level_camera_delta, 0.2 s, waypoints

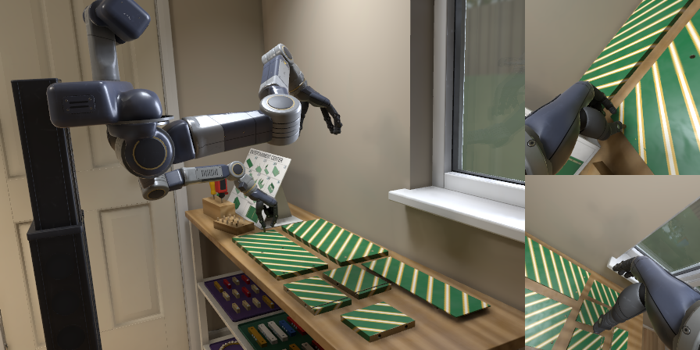R 146 151 1351, 0 100 0, 94 0 34, 96, tips 15 -12 123, 21 106 124, 4 106 125, -13 107 122, -28 104 102. L -11 522 1671, 0 100 0, -100 0 -6, 6, tips 15 -32 125, 15 -63 125, 7 -44 74, -10 -40 66, -22 -39 60. Base. Camera 1330, -1 20 98, 100 6 0

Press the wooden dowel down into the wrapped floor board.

R502500503500500500500 L501490501500500499501t501501500i500500500m500500500r500500500l500500500 B500500500
